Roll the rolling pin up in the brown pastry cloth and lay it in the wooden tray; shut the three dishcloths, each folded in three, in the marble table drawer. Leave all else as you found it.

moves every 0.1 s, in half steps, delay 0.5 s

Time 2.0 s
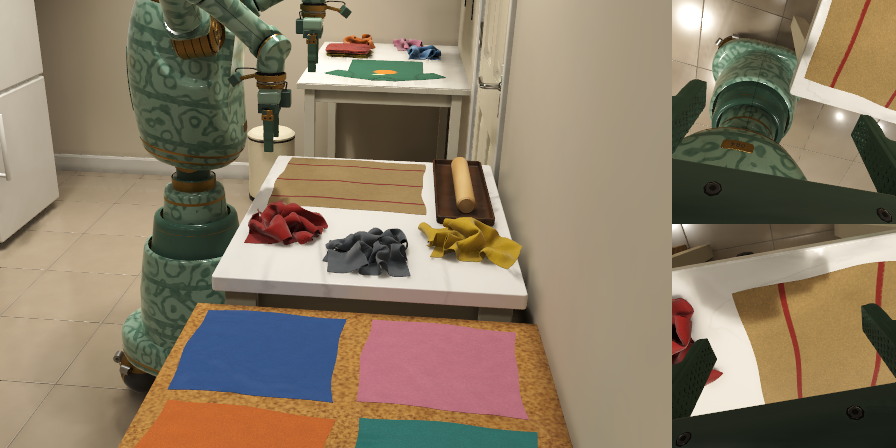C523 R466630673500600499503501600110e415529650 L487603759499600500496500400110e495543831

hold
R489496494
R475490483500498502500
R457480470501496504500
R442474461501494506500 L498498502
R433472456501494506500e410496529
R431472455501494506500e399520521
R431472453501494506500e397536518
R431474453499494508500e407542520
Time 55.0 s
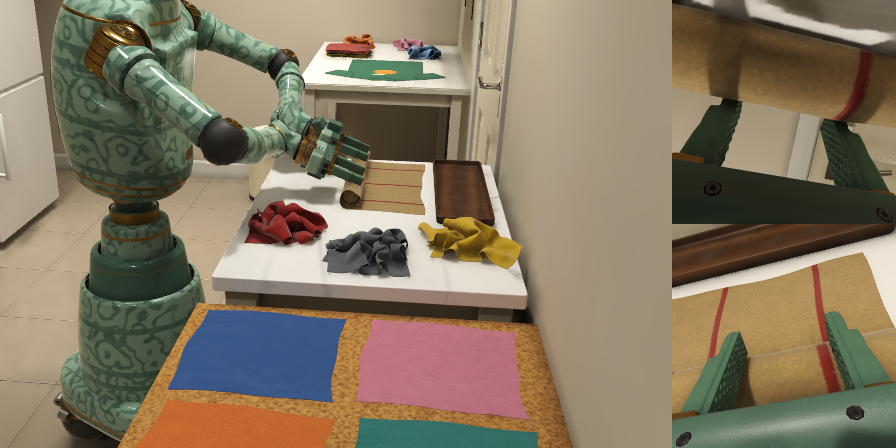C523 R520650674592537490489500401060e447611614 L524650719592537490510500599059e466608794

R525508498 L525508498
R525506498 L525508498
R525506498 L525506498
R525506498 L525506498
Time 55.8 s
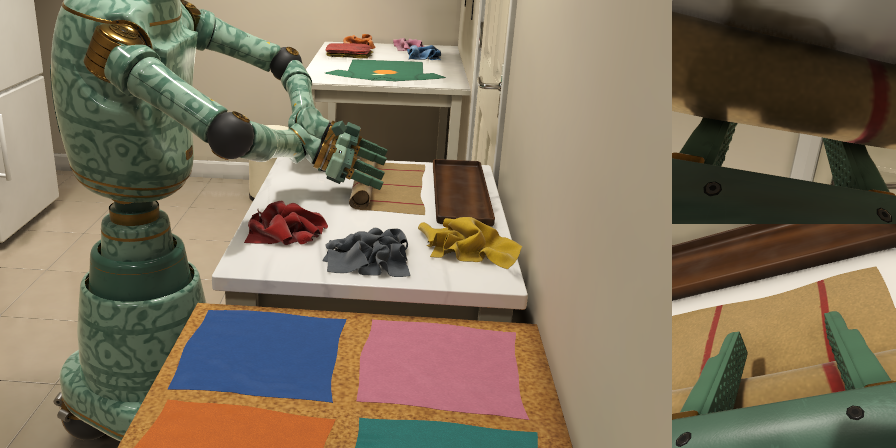C523 R532652673592537490489500401060e450609617 L535652718592537490510501599059e468606790

R518504499 L519506497
R514504498 L514504498
R511502498 L510504500
R506502499
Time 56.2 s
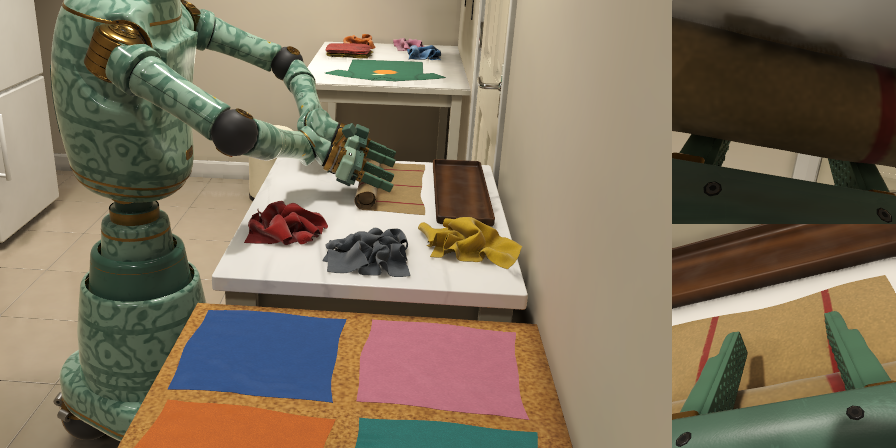C523 R537653673592538490489500401060e452608620 L541653717592537490510500599059e469605787

R502502500
hold
hold
R502494500 L502496500
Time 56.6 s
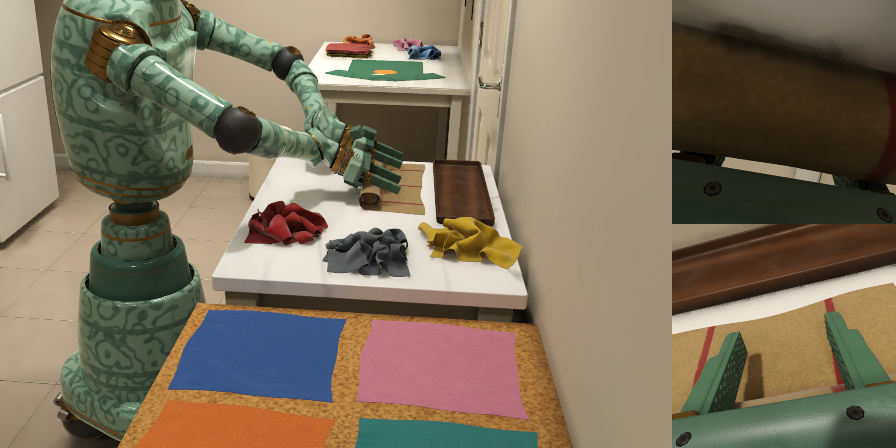C523 R541654672592538490489500401060e453607622 L545654717592537490510500599059e470604785

R502488500 L502490500
R492480501 L492482501
R475478502 L475478502
R461478503 L461476503
R457480505 L457480505
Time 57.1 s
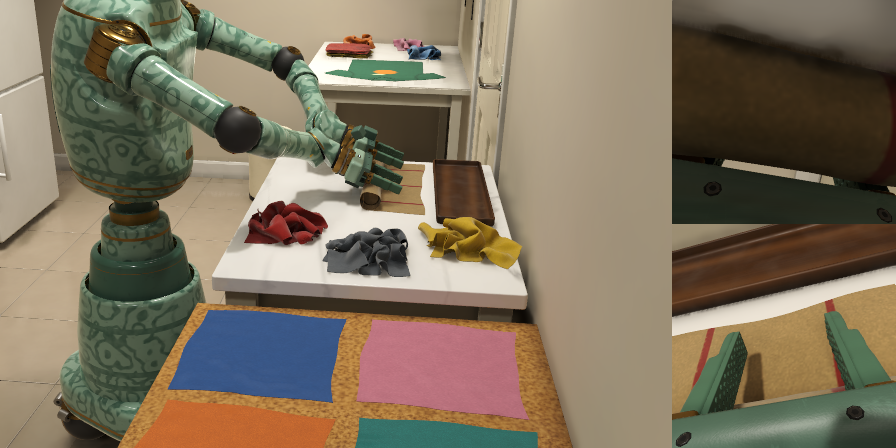C523 R542654672592538490489500401060e453607622 L545654717592537490510500599059e470604784

R461486503 L462488506
R469494503 L469494503
R484498501 L484498501
hold
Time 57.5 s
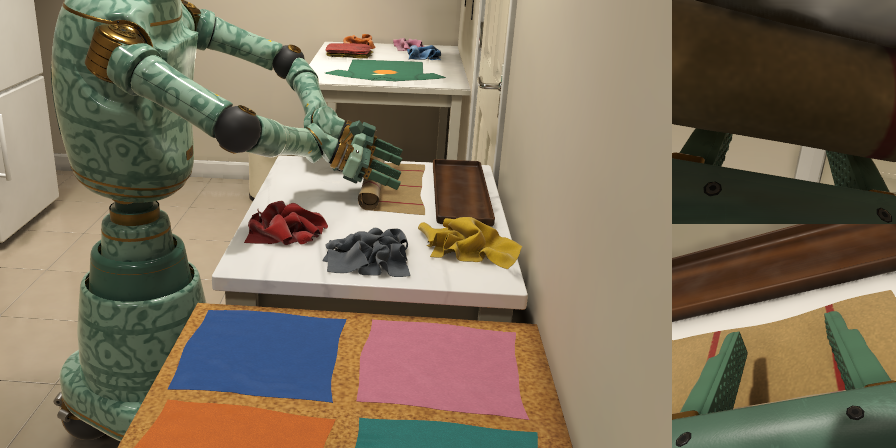C523 R540651672592538490490500401060e453606620 L543651717592537490511500599059e470603787

hold
L498500500
hold
R494502501 L494502501
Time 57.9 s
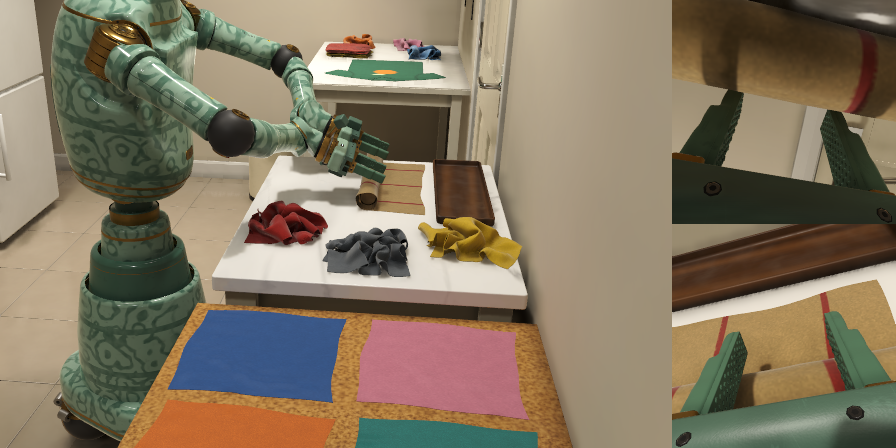C523 R531648673592538490490500401060e450607616 L535648718592537490511500599059e469604791

R486506502 L486506502
R484508501 L484508501
L490506500
R496504501 L498504502
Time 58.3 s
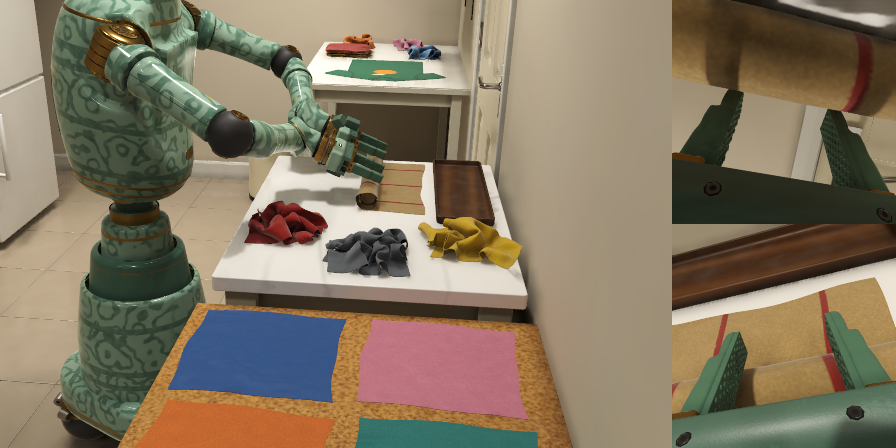C523 R531648673592538490489500401060e450608616 L534648718592537490511500599059e469605791

L500504500
R498502500 L498504500
R498504500
R502504500 L502504500
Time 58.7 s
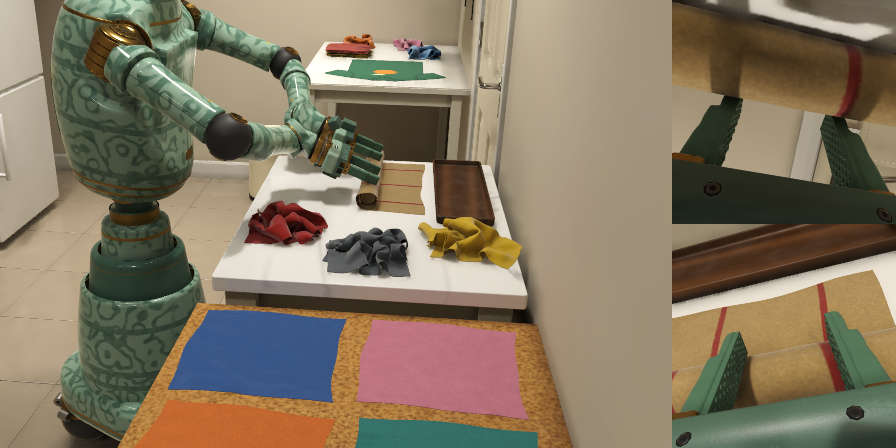C523 R528649674592538490489500401060e449609616 L532650718592537490511500599059e468606792

R508504499 L508506499
R514506498 L514506498
R521508498 L521508498
R525508498 L525510498
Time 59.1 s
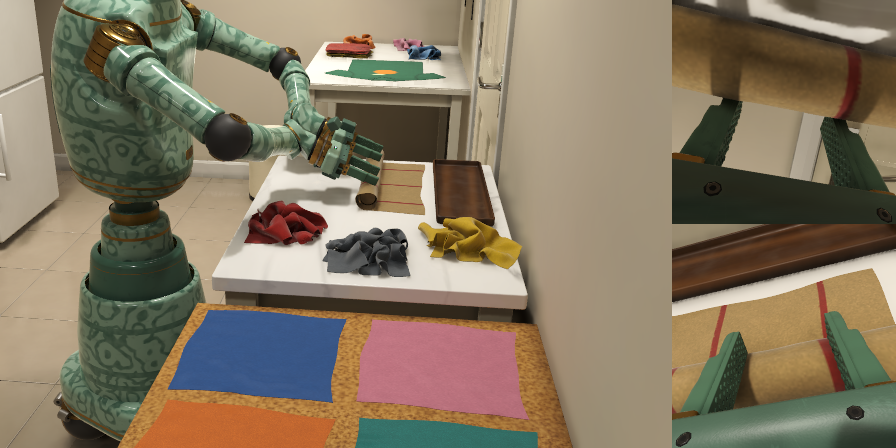C523 R528649674592537490490500401060e449609616 L532650718592537490510500599059e468606792

R527508499 L527510499
R527508499 L525510498
R527508497 L525510498
R525508496 L525510498
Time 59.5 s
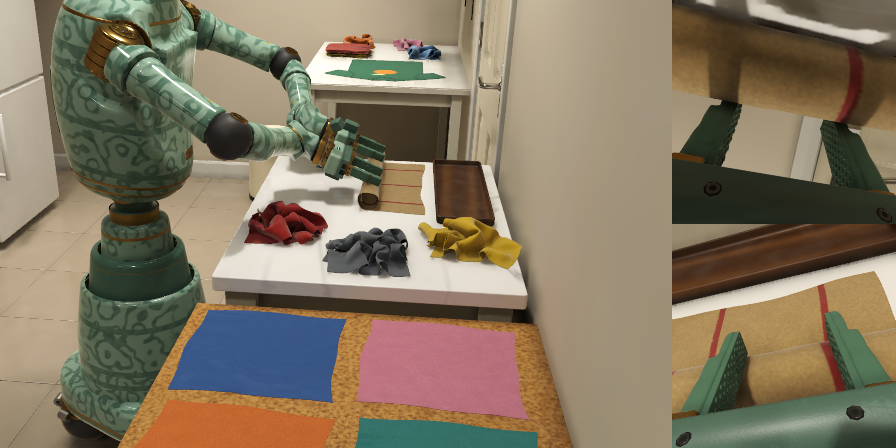C523 R531650673592537490489500401060e449609616 L534650718593537490510500599059e468606791

R525508498 L527510499
R527508499 L527508499
R527508497 L525508498
R525506496 L525508498
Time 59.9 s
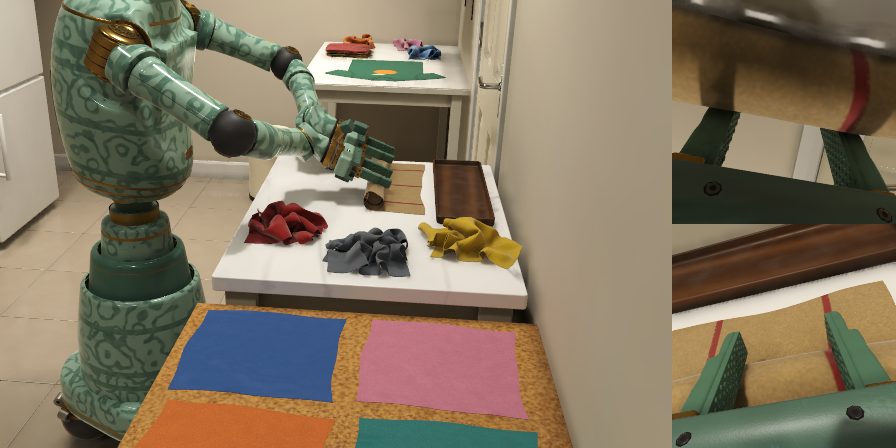C523 R536651673592537490489500401060e451608619 L540651717593537490510500599059e469605788

R525506498 L525508498
R527506499 L525506498
R527506497 L527508499
R525506496 L525508498
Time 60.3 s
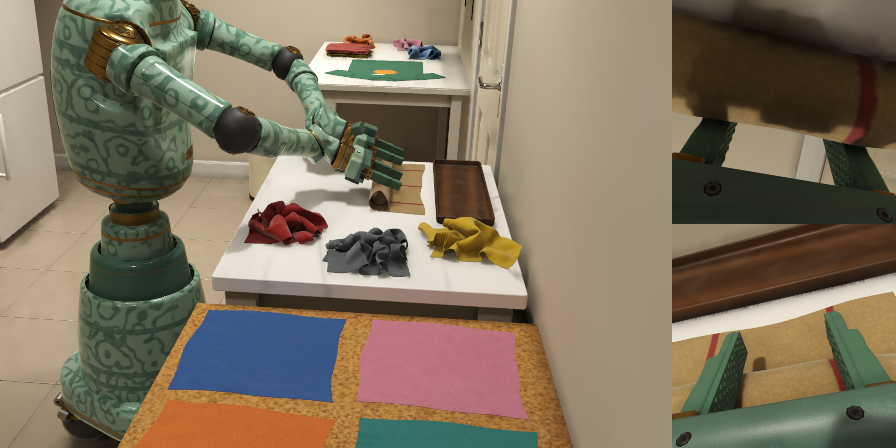C523 R542652672592537490489500401060e453607621 L546652717592537490510500599059e470604785

R523506498 L520506500
R518504499 L518506499
R513504498 L514504498
R508502499 L508502499
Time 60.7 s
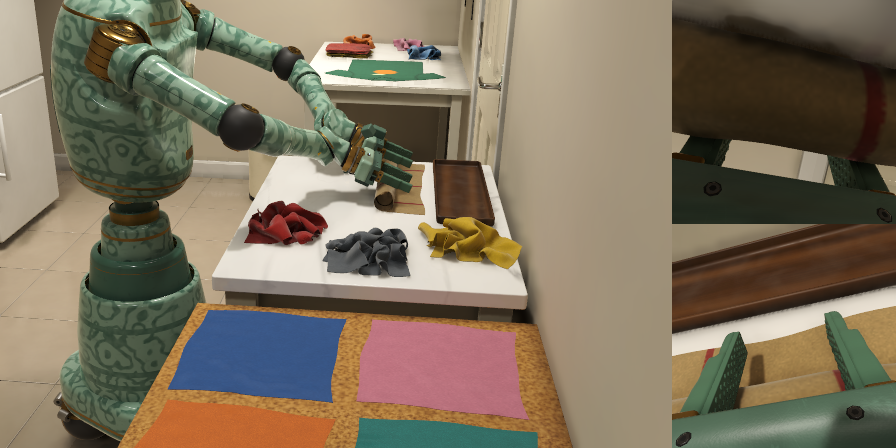C523 R548653672592538490489500401060e454606625 L552653716592537490510500599059e471604782

L502502500
hold
hold
R502494498 L502494500
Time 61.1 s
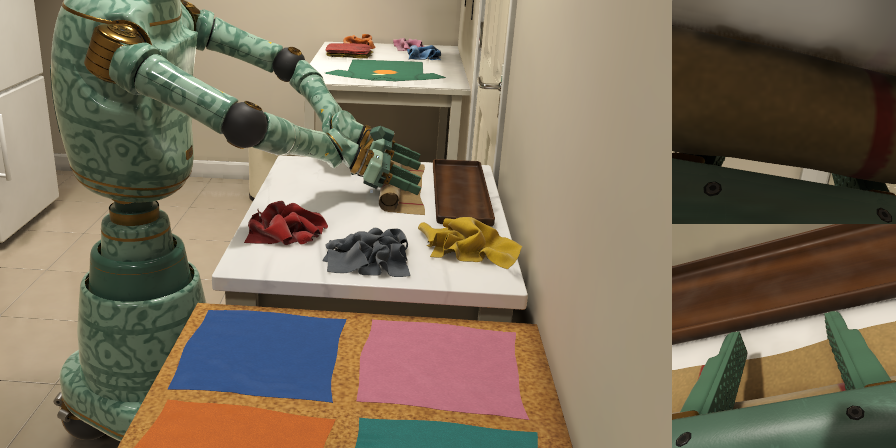C523 R553654671592538490489500401060e456606628 L556654716592537490510500599059e471604778

R502488498 L502488500
R490480500 L491482503
R475476502 L475478504
R463476504 L463476504
R455480504 L457480505
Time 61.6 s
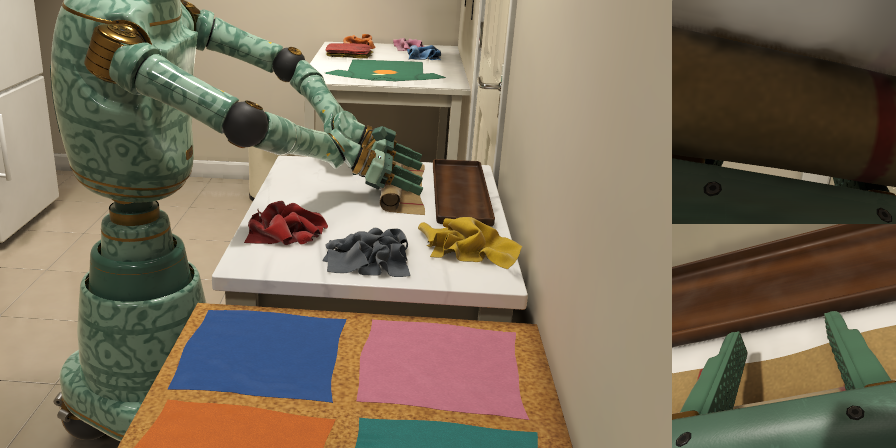C523 R554654671592538490490500401060e456606629 L557654716592538490511500599059e471604777

R459488505 L459488503
R469492503 L467494502
R484496501 L483498503
R494500501 L496500501
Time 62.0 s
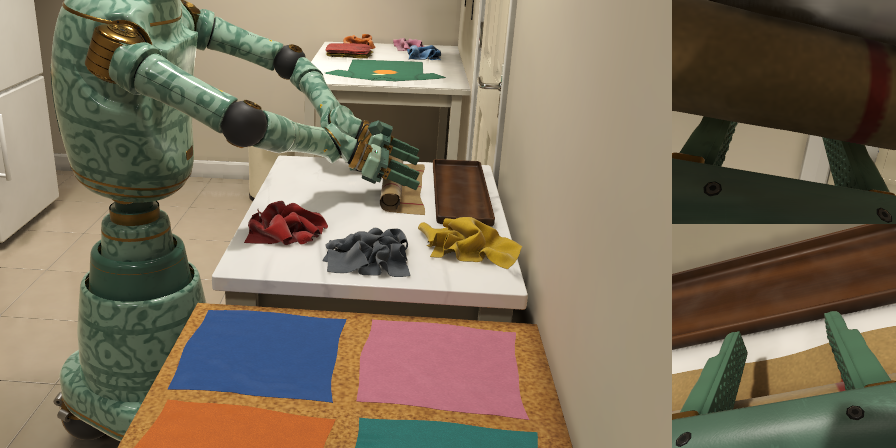C523 R550650671592538490490500401060e456605626 L554650716592537490511500599059e472603780

hold
hold
R496498501499500492500 L494498501499500492500
R490498500498500486500 L490496500498500486500
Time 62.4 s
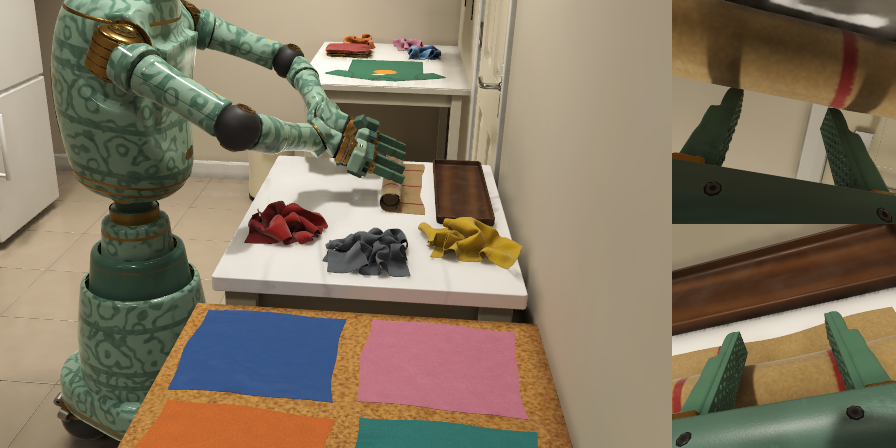C523 R543648672592538490490500401060e453606621 L546648717592537490511500599059e470603786

R488500500497500481500 L490498500499500484500
R490498500497500481500 L490498500499500484500
L494498501500500488500
R498500502
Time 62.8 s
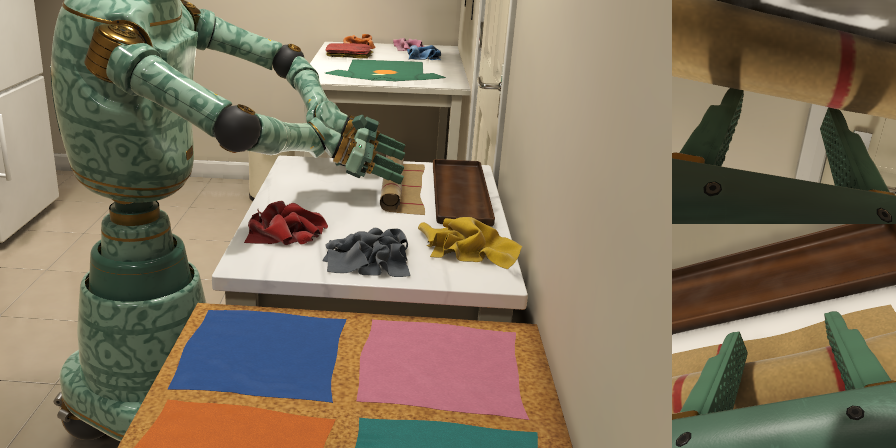C523 R542648672592537490489500401060e453606620 L546648717593536490510500599059e470603786

R498500502500500498500
R498500500
hold
L498498500
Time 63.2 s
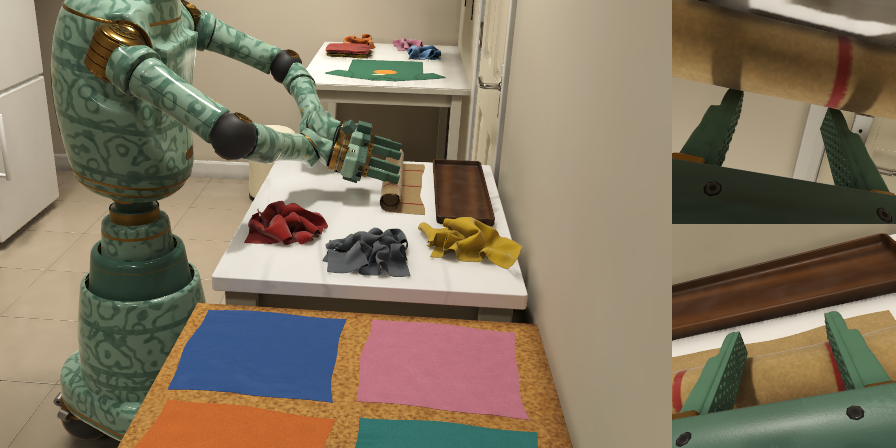C523 R540648672596525490490500401060e451610620 L544648717596525490510500599059e469607787

hold
L498500500
R498502500 L498504500
R498504500 L498504500
R498504502 L498504502
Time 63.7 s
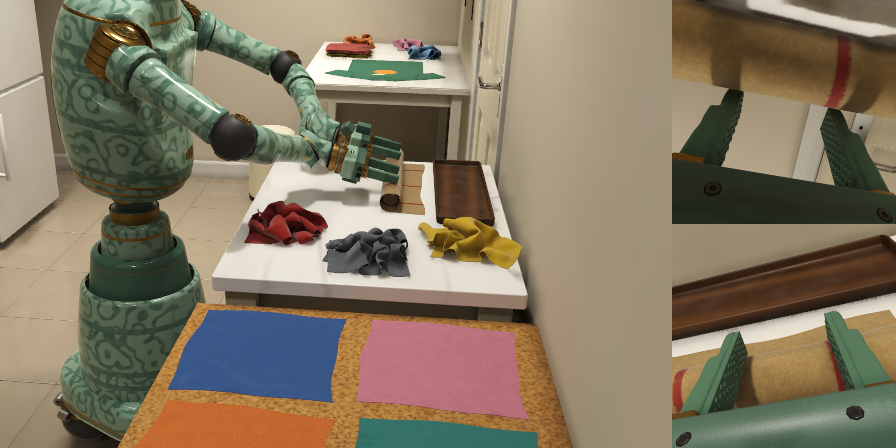C523 R540648672597524490490500401060e451610620 L544648717596524490510500599059e468608787

R498502502
R500502500 L500504500
R502502500 L502504500
R506504499 L506506499
R514504498 L514506498
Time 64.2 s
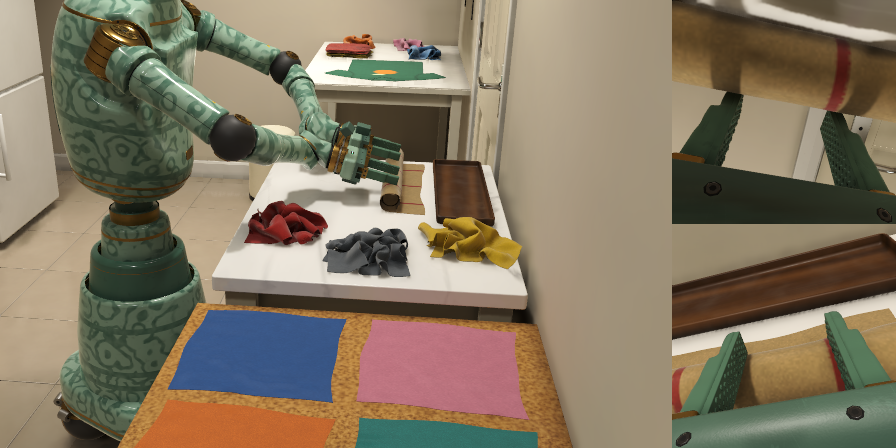C523 R540648672597524490490500401060e450611620 L544648717596524490510500599059e468608787

R523506498 L523508498
R527506499 L525508498
R527506499 L527508499
R527506499 L527508499
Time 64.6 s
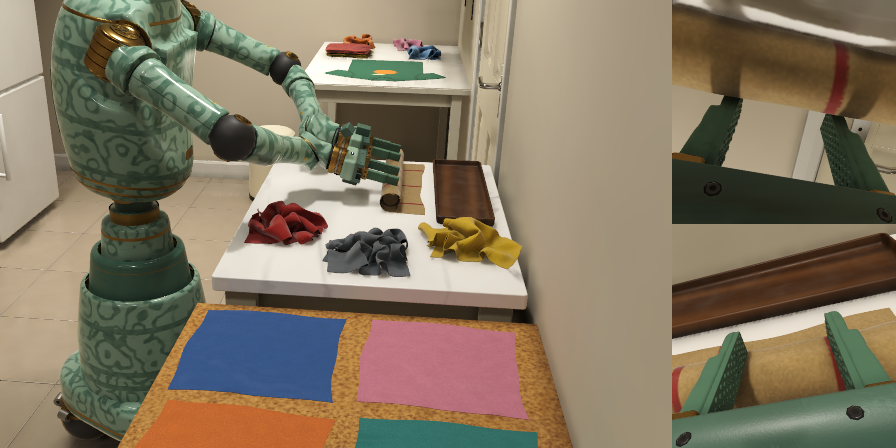C523 R540649672597524490489500401060e451611621 L544649717597524490510500599059e468608786

R527506497 L527508499
R527506499 L527508499
R527508499 L527508499
R527506499 L527508499
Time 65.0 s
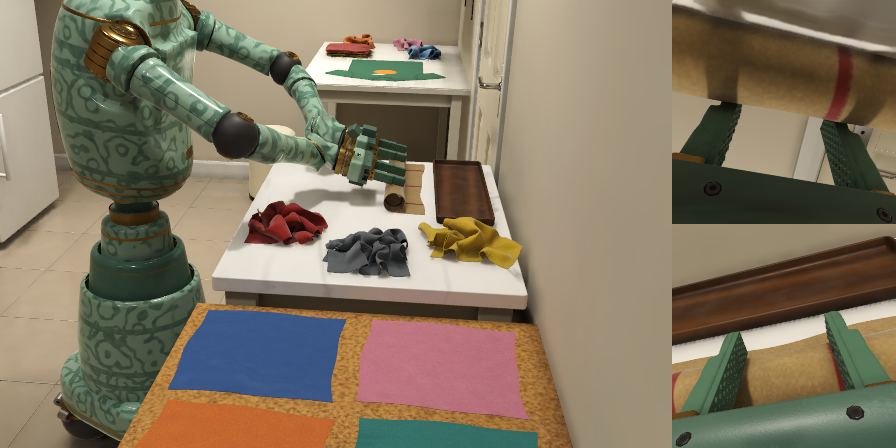C523 R545649672597523490489500401060e452610623 L548649717597524490510500599059e469608784

R527508499 L527508499
R527508497 L525508498
R527506499 L525508498
R527506499 L527506499
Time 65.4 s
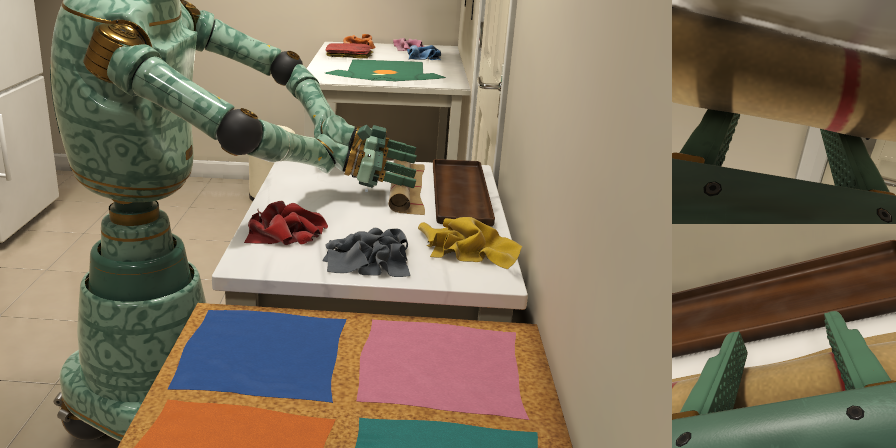C523 R551650671597524490489500401060e454609627 L554650716597524490510500599059e470607780

R527506497 L527506499
R525506498 L527506499
R523504498 L523504498
R519504497 L518504499
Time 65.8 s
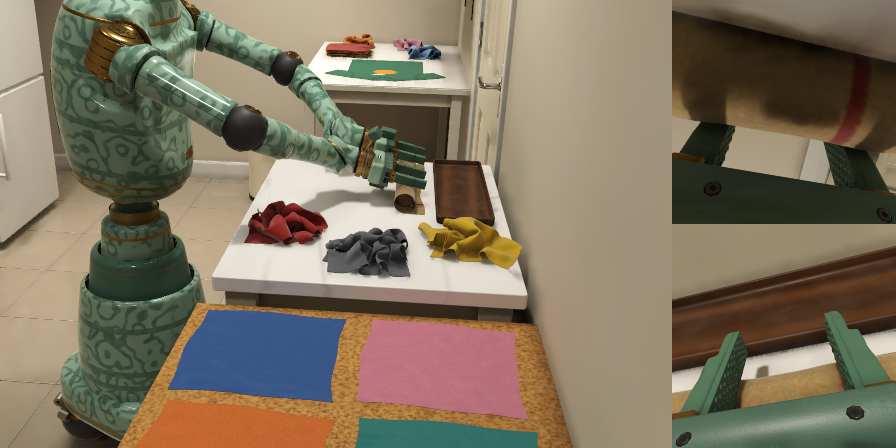C523 R556650671597524490489500401060e456608631 L560651715597524490510500599059e471606776

R514504500 L514504500
R508502499 L506502499
L502502500
hold
